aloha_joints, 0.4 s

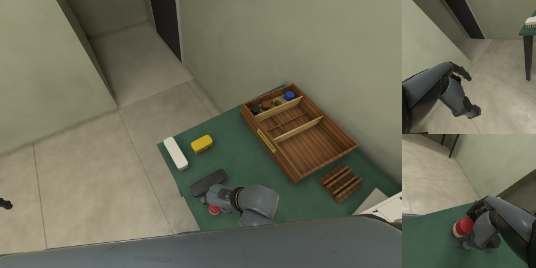R joints -24 45 -52 130 8 -44 -3, 250 -71 57, 0 -1 -100, 53 85 -1, 42, tips 17 6 124, 27 86 125, 6 44 75, -13 40 66. L joints -52 20 40 137 59 -64 -20, 231 508 208, 0 1 -100, -100 -8 0, 46, tips 16 -4 123, 27 -88 125, 6 -44 75, -13 -40 66. Torso joints 804. Base. Head -6 58. Camera 118 -7 744, 52 -5 -85, -10 -100 0
[-0.913, 0.353, 0.696, 2.388, 1.035, -1.113, -0.341, 0.47, 0.016, -0.004, 0.123, 0.027, -0.088, 0.125, 0.006, -0.044, 0.075, -0.013, -0.040, 0.066, -0.410, 0.782, -0.910, 2.270, 0.135, -0.762, -0.045, 0.44, 0.017, 0.006, 0.124, 0.027, 0.086, 0.125, 0.006, 0.044, 0.075, -0.013, 0.040, 0.066, 0.804, 0.000, 0.000, 0.000, -0.099, 1.018]

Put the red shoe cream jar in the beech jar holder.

[-0.912, 0.353, 0.696, 2.387, 1.034, -1.113, -0.341, 0.47, 0.016, -0.004, 0.123, 0.027, -0.088, 0.125, 0.006, -0.044, 0.074, -0.013, -0.040, 0.066, -0.410, 0.782, -0.910, 2.271, 0.134, -0.762, -0.045, 0.33, 0.017, 0.013, 0.124, 0.027, 0.079, 0.125, 0.006, 0.044, 0.075, -0.013, 0.040, 0.067, 0.804, 0.000, 0.000, 0.000, -0.096, 1.018]
